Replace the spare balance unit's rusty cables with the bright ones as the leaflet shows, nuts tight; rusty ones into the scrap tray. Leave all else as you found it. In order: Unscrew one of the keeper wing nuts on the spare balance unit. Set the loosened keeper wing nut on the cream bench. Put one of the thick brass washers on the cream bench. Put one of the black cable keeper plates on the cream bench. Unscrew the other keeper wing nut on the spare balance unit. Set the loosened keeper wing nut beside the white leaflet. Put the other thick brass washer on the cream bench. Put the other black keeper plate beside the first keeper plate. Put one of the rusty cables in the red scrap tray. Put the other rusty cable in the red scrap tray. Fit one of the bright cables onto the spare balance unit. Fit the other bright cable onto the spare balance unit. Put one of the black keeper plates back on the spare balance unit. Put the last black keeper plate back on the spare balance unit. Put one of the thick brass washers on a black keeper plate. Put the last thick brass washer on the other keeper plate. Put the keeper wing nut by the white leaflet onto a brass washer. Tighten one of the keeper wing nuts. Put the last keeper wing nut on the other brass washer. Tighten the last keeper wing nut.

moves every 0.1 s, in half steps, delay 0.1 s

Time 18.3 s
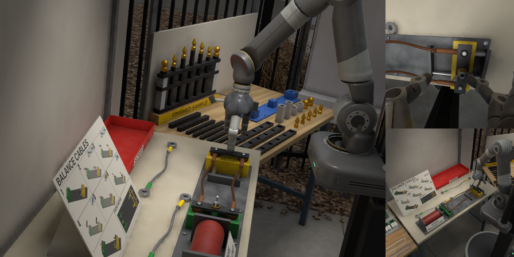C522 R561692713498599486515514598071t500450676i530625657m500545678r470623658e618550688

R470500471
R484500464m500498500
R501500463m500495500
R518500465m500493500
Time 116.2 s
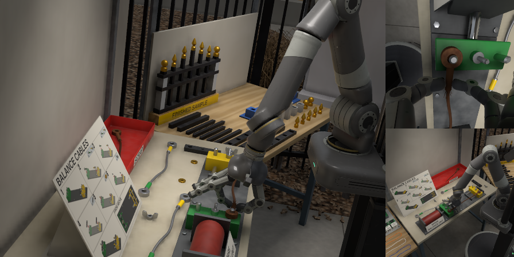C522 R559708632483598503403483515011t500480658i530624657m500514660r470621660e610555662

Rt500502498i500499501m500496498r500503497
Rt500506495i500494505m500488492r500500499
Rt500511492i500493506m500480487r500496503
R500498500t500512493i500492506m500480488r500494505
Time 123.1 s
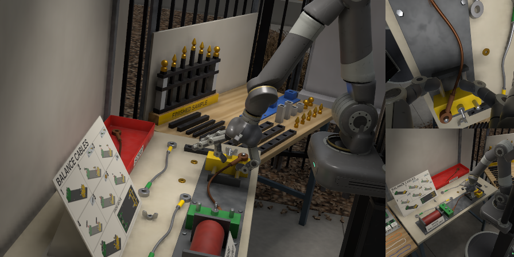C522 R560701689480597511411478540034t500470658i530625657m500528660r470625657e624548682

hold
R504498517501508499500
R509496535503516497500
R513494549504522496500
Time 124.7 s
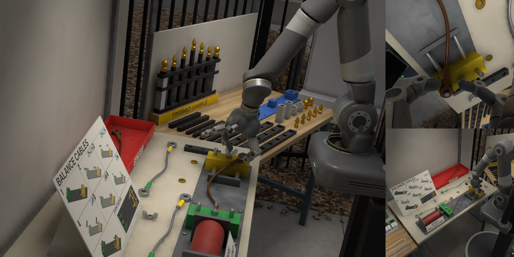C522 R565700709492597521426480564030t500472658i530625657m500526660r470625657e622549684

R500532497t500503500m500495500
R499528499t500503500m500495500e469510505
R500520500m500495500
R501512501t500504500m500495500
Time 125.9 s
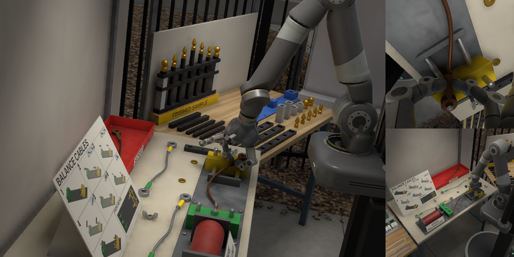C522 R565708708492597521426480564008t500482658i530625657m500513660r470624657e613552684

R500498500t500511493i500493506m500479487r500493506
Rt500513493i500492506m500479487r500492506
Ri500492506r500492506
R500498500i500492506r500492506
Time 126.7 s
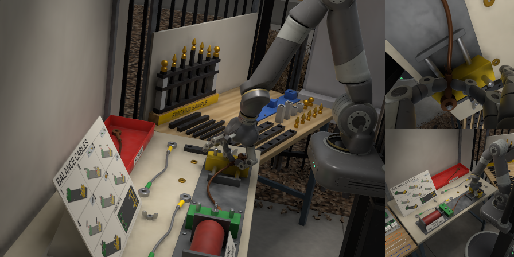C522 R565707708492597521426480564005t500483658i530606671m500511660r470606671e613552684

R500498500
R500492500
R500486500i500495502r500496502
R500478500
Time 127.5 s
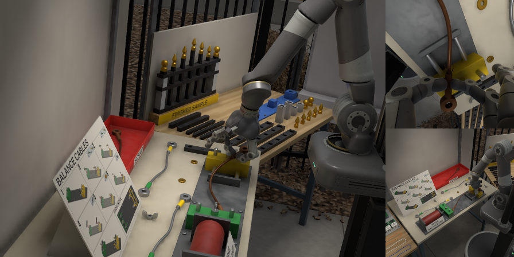C522 R565701708492597521426480564005t500483658i530595676m500511660r470596676e621549684

R500484500
R500492500
hold
hold
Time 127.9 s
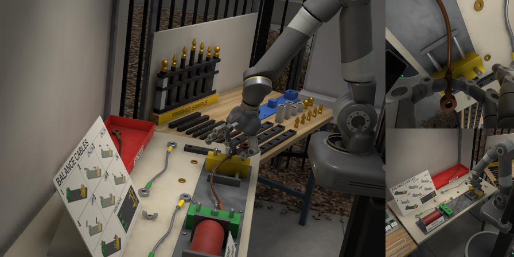C522 R565697708492597521426480564005t500483658i530595676m500511660r470596676e625548684

R497476495502498494500
R494450489506496487500
R488428481510492482500
R486414474514488478500
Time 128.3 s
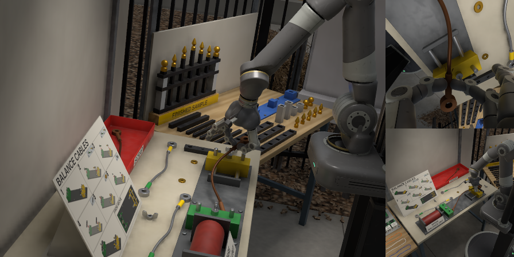C522 R564690707498597524423483561005t500483658i530595676m500511660r470596676e628548684

R484404464518486473500
R483398456522484472500
R484398443527480470500
R483402432531478468500
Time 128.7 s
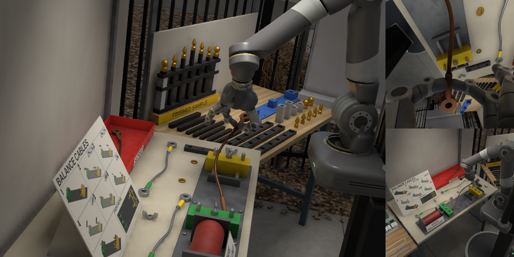C522 R561668698512591539414490549005t500483658i530595676m500511660r470596676e632547681

R484406422534478471500
R485412414537476474500
R487420409538474478500
R487426403537472482500
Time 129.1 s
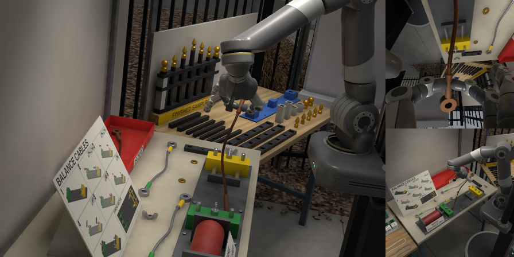C522 R558650684519577560406497533005t500483658i530595676m500511660r470596676e625548675

R488434396536472486500
R489440394535474491500
R483436402532474494500
R474426415528474495500
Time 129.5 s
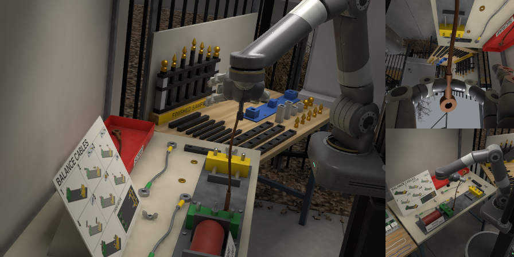C522 R555632659508555583400500510005t500483658i530595676m500511660r470596676e617552664

R464414444521478497500
R456406472514482499500
R446414498508486499500
R436430515504488501500
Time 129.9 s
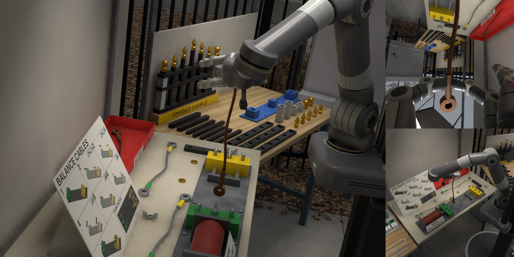C522 R547613649495544590400500494005t500483658i530595676m500511660r470596676e616555655

R424458526503486500500
R414486531503484500500
R403498534501482501500
R392500538501480501500
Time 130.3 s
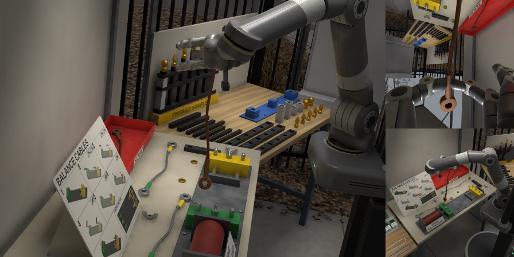C522 R531605653487542590401501485005t500483658i530595676m500511660r470595676e613556655

R382500543500478503500
R373502547499476501500
R367500548499476501500e449520524
R368500546499474501500e446522527
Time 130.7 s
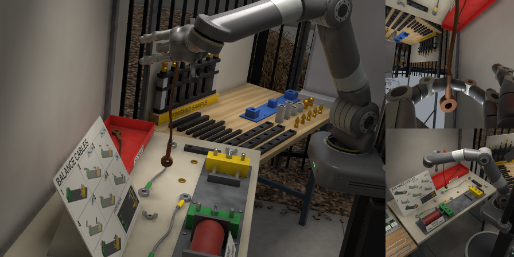C522 R505606662474542587404501471005t500483658i530595676m500511660r470595676e603560657

R375500544499474501500
R386498541499476501500
R399498536499480501500
R407500533500482503500
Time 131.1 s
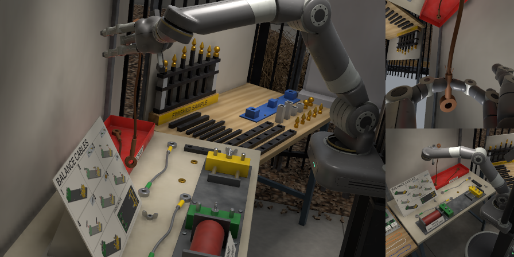C522 R474605673460543581411501455005t500483658i530595676m500511660r470595676e591566661

R420500528500482503500
R431500524499484501500
R442498521499486501500
R451500516499490501500
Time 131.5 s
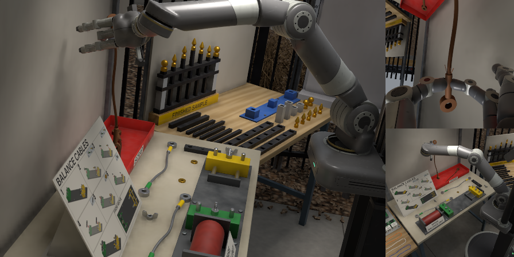C522 R458606678452542577416501447005t500483658i530595676m500511660r470595676e582573663

R464500514499492501500
R475498510
R488498505501496501500
hold
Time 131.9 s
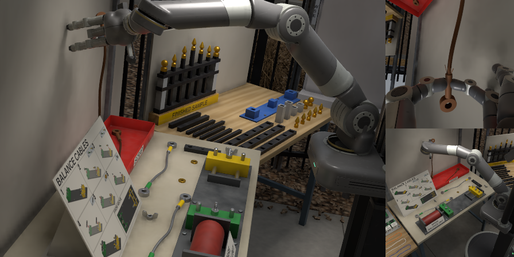C522 R450606680447542574419501441005t500483658i530595676m500511660r470592678e578576665

hold
hold
hold
hold
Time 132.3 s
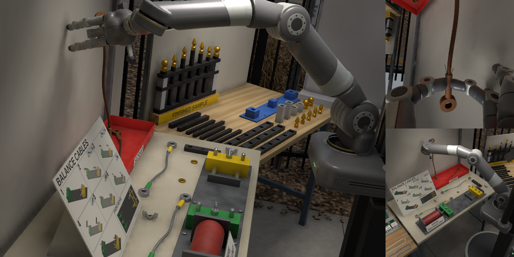C522 R450606680446542573420501440005t500483658i530595676m500511660r470591678e579576665

hold
hold
hold
hold
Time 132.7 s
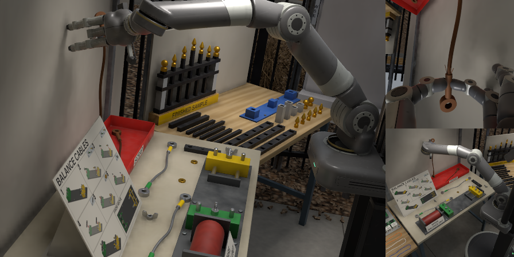C522 R450606680446541573420501440005t500483658i530595676m500511660r470591678e579575665

hold
hold
hold
hold
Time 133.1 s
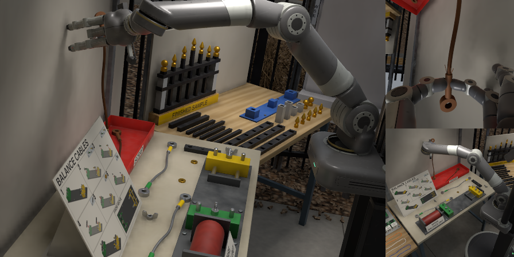C522 R450606680446541573420501440005t500483658i530595676m500511660r470591678e579575665

hold
hold
hold
hold
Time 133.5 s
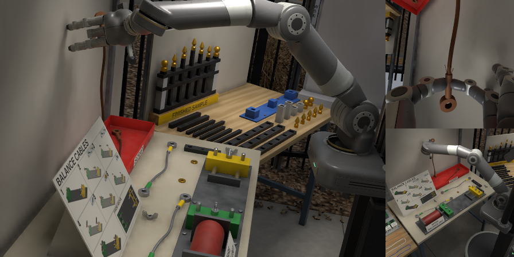C522 R450606680446541573420501440005t500483658i530595676m500511660r470591678e579575665

hold
hold
hold
hold
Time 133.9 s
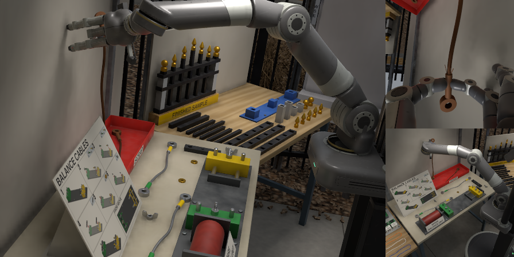C522 R450606680446541573420501440005t500483658i530595676m500511660r470591678e579575665

hold
hold
hold
hold
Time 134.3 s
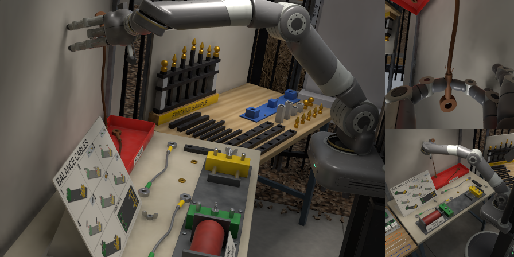C522 R450606680446541573420501440005t500483658i530595676m500511660r470591678e579575665

hold
R496528504e489510506
R496560504
R496592504499502499500
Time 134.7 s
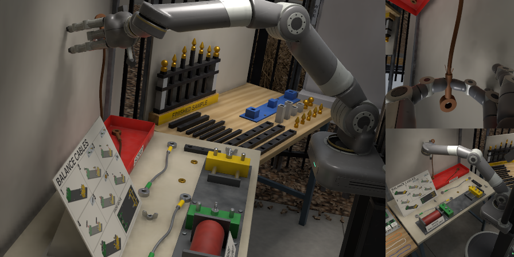C522 R450607680446541573420500440005t500483658i530595676m500511660r470591678e579575666

R496604510497502497500
R504600538494502495500
R510588570490500494500
R517570595485498492500
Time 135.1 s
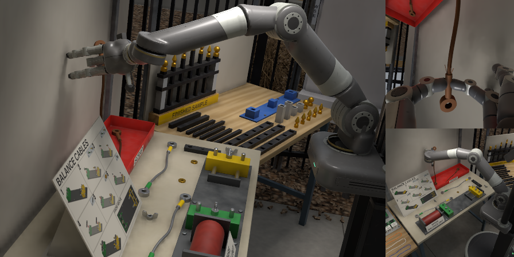C522 R450630685445544571420499439005t500483658i530595676m500511660r470592678e578576669

R521558606484498491500e517478574
R522558605483498493500
R522560602483496493500
R520562595481496494500
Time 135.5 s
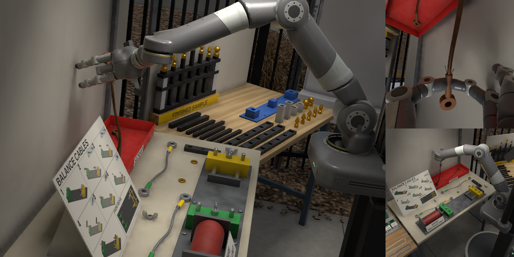C522 R454644708445554564422495437005t500483658i530595676m500511660r470595676e581571684

R520566592481496494500
R520570589483494493500
R517572587481494494500
R516576584480494493500e502518574
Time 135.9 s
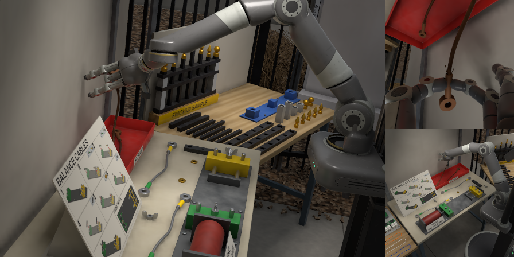C522 R458659728446564554424491435005t500483658i530595676m500511660r470595676e584570697

R516580581480494493500e501526578
R516582578478492491500e502532582
R516586573474490490500e504542592
R515588567467488489500e511560611
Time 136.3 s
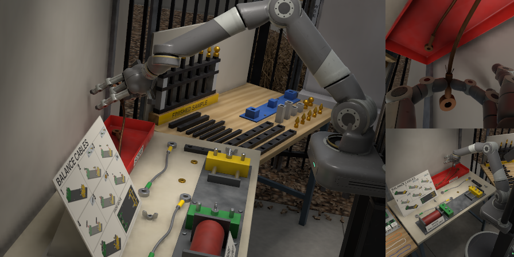C522 R462678745448576540427485434005t500483658i530595676m500511660r470595676e584576714

R515588559461486490500e519580629
R513582546458484490500e524600633
R510576531457482488500e520614616
R508572521461482490500
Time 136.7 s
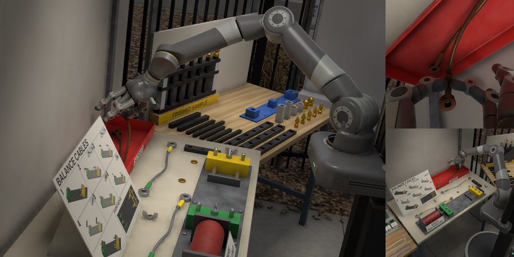C522 R465697756453588511432472433005t500483658i530595676m500511660r470595676e586593739

R508568512471486493500
R506558505483492495500
R503542500
R501526499497498500500
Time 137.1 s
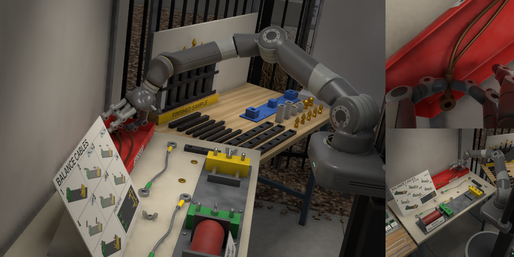C522 R466710759458590492435464433005t500483658i530595676m500511660r470595676e587613753

hold
hold
R499498499
hold
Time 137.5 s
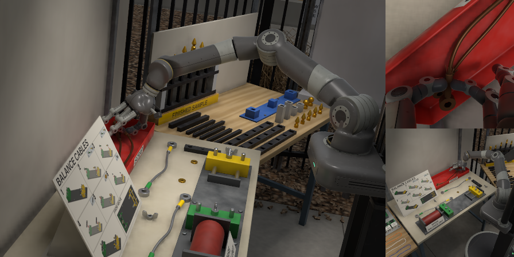C522 R466714758458590490436463433005t500483658i530595676m500511660r470595676e587616753

R500500500t500508495m500486492r500499500
Rt500502499m500496498r500499500
Rt500499500m500501500r500501500
Rt500497500m500502500r500501500
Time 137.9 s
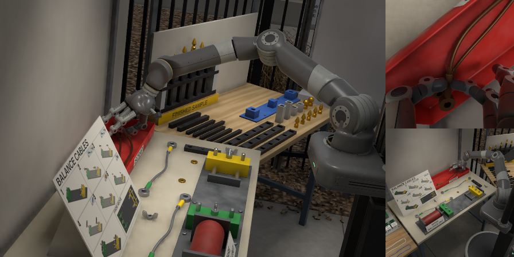C522 R466714758458590490436463433006t500482658i530595676m500512660r470594677e587616753

Rt500497500m500503500
Rt500495500i500504498m500506499r500503498
Rt500487500i500515492m500515498r500516491
Rt500485501i500520489m500516499r500517490
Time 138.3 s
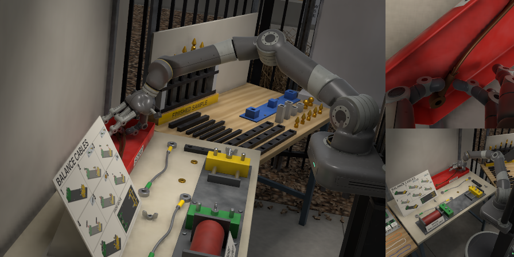C522 R466714758458590490436463433014t500479658i530595676m500516661r470596676e587616753

Rt500493500i500520488m500510500r500519488
Rt500499499i500515489m500502500r500515489
Ri500510492r500512491
Rt500502500r500507494
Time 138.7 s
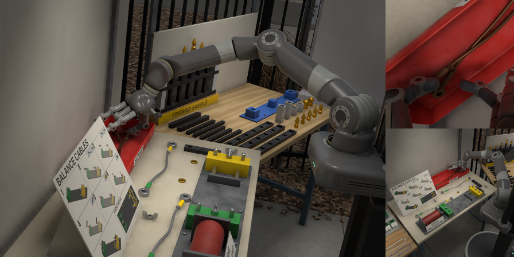C522 R466714758458590490436463433036t500469658i530619662m500529660r470619662e587616753

Ri500505496m500499500
Rr500502498
Ri500502498
hold
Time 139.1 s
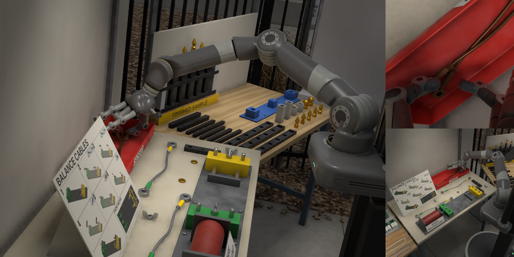C522 R466714758458590490436463433034t500470658i530624658m500528660r470624657e587616753

R500494500
R500476500
R503456497500498500500
R506440487501494499500
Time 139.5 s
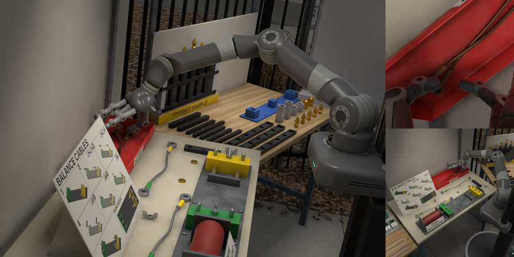C522 R466710758458590490436463433034t500470658i530624657m500527660r470625657e587614753

R515440468501482496500
R533470433501462493500
R547500405502446491500e512494508
R550512395504438490500
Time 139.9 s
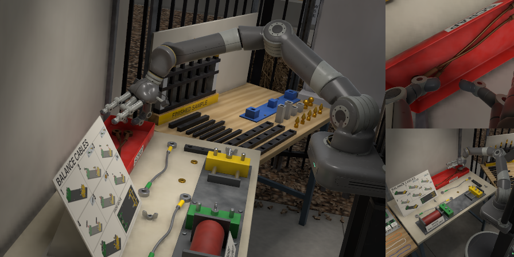C522 R470701750462591485447465423034t500470658i530625657m500527660r470625657e590607752

R550512392504436490500
R551512388505436488500
R551512388506438490500
R551512388508438491500
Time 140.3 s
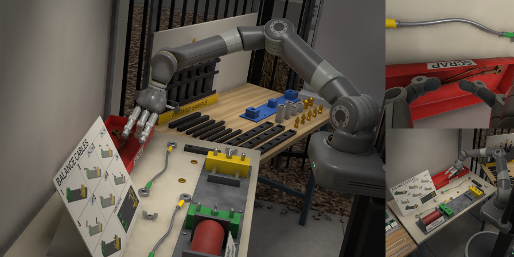C522 R484704723481595474492472404034t500470658i530625657m500527660r470625657e590605751

R553514389508436491500e474494475
R553514389508438491500e471496472
R553512386508438494500e468490464
R553512386510438495500e468486455
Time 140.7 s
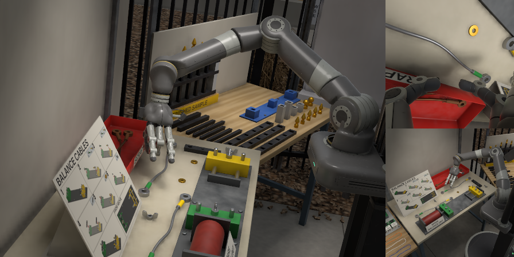C522 R494706702496597475531477408034t500470658i530625657m500527660r470625657e585603746

R554512388511438496500e466488451
R553512389510438498500
R551510391508440499500
R550510392510442501500
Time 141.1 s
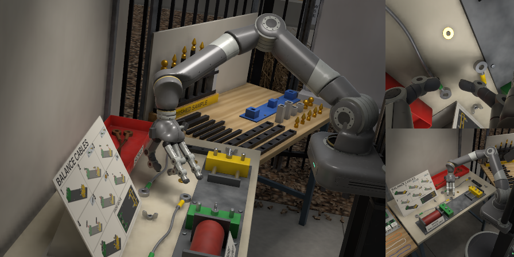C522 R507709677508598484571483432034t500470658i530625657m500527660r470625657e578600735

R548510401509448502500
R542508417506456502500e474496453
R533506436504466501500e479500463
R523504453504476501500e484500470
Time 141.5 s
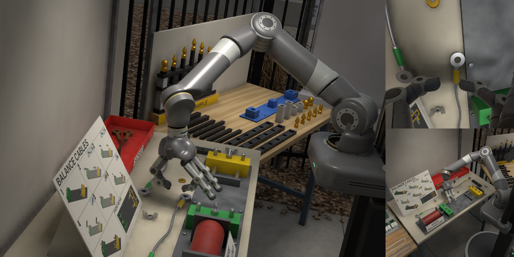C522 R518711655511599495593488465034t500470658i530625657m500527660r470625657e571597722

R514502469501484501500e490498481
R506502487500492500500e497500492
R501500499
R500500500
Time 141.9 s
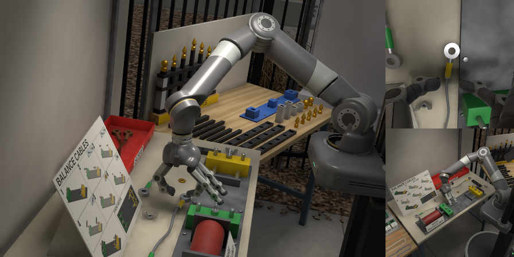C522 R521712648510599498597489478034t500470658i530625657m500527660r470625657e569597717

hold
R500504500500502500500t500505500m500496501
R501514501500508500500
R501524501500512500500m500495500
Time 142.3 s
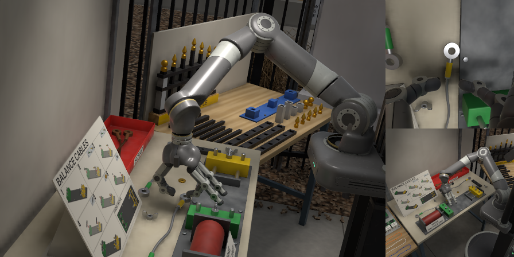C522 R521713648511599498597489476031t500472658i530625657m500526660r470625657e569597717

R501532501500510500500t500503500m500495500
R501534501499508501500t500503500m500495500
R503528500m500495500
R501520501500502500500t500504500m500495500
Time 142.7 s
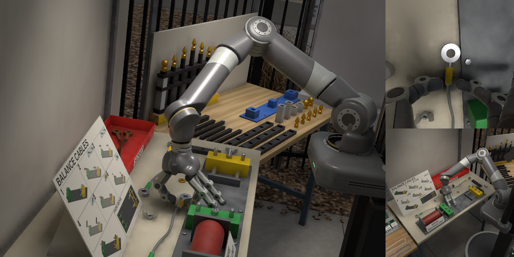C522 R522719648510599497595489470022t500475658i530625657m500521660r470625657e567600717

R500512500m500495500
Rt500504500m500495500
R500500500t500504500m500495500
Rt500504500m500495500
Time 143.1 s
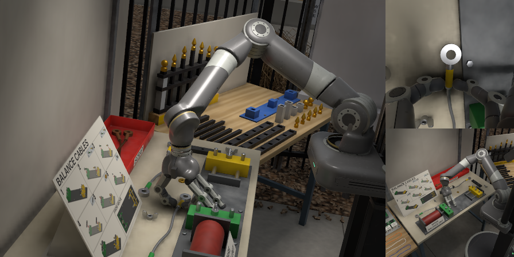C522 R522722648510599497594489469013t500479658i530625657m500515660r470625657e566601717

Rt500505499m500495500
Rt500501499m500498499
Rt500505496i500495504m500490494r500495504
Rt500510493i500493506m500483488r500493506
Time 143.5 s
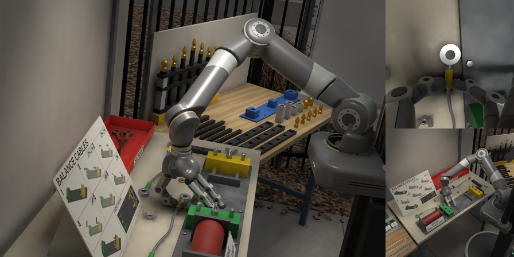C522 R522722648510599497595489469008t500481659i530624657m500513661r470625657e567601717

Rt500512492i500493506m500479486r500493506
R500498500i500492506m500481487r500492506
Rt500513493i500492506m500479487r500492506
Ri500492506r500492506
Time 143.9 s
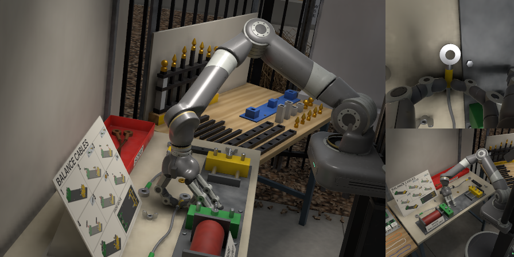C522 R522722648510599497595489469005t500483657i530615664m500511659r470616664e567601717

Ri500492505r500492505
R500498500i500492505r500492505
Ri500492505r500492505
R499498501i500492505r500492505
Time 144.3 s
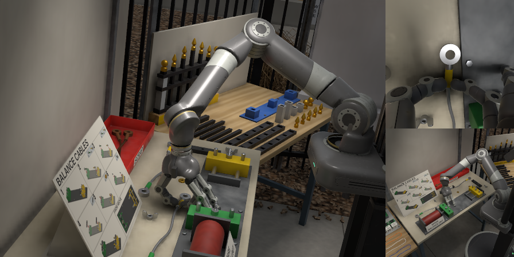C522 R522721648510599497594489469005t500483658i530608670m500511660r470608670e567601717

Ri500492504r500492505
R499498501
R499494501
R500486500i500494503r500497502
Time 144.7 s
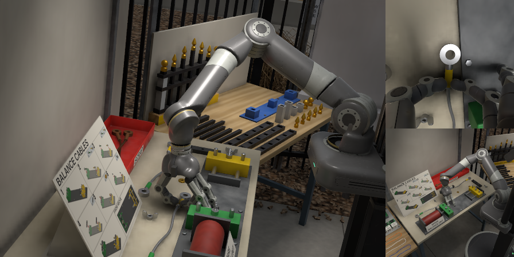C522 R522721648511599497594488469005t500483658i530603673m500511660r470603673e567601717

R500476500i500494503
R500468500e510484506
R500466500i500497501r500501499
R500468500
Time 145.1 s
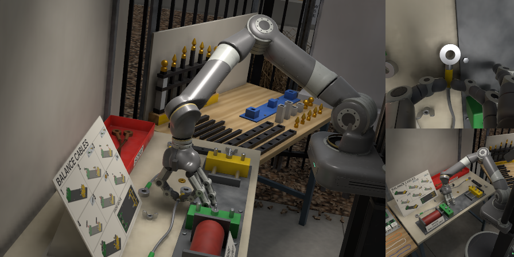C522 R522715649510599497595489469005t500483658i530596676m500511660r470601674e568598718

R500476500
R500484500m500479486r500498501
R500492500
hold
